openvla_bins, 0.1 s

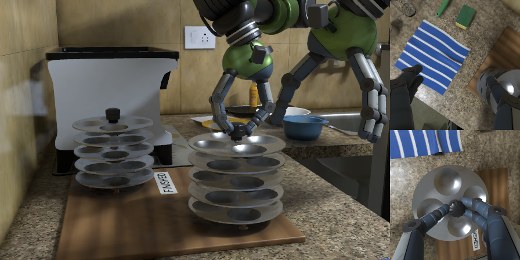R 76 -6 755, -15 99 -5, -97 -16 -20, 20, tips 0 -18 143, 12 20 146, -12 20 146. L 163 -12 562, -25 97 -2, -66 -15 73, 120, tips 0 69 145, 12 -68 147, -12 -68 147. Camera 1188, 0 -98 -22

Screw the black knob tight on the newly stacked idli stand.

129 128 127 128 173 137 11 128 128 128 128 128 128 128 128 128 128 128 128 128 128 128 243 128 128 128 128 128 128 128 128 128
